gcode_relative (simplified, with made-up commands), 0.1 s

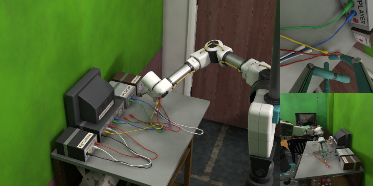R 644 -342 61, 13 -60 -79, 19 -77 61, 41, tips 0 53 154, 12 7 200, -11 7 199. Base. Camera -83 1517 1454, 34 -76 -56, -92 -40 -1

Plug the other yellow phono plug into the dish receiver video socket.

G91 G1 X0.8 Y-0.2 Z-0.1 A0.0 B0.0 C0.0 S40.3
